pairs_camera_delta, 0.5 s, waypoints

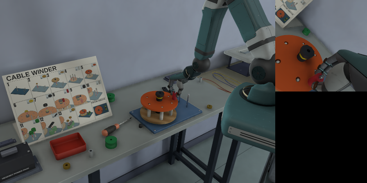R 187 10 1317, -3 85 53, -61 -44 66, 14, tips 15 31 124, 24 61 125, 7 59 125. Base. Camera 787, 3 -87 -49

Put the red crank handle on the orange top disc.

position x=+0 y=+2 z=-3 rotation rx=-0.1 ry=+0.0 rz=+0.0 grip=-14 thumb thumb_x=+2 thumb_y=+18 thumb_z=-6 index index_x=-2 index_y=-8 index_z=-3 middle middle_x=-1 middle_y=-10 middle_z=-4 | base forward=+0 left=+0 turn_left=+0.0
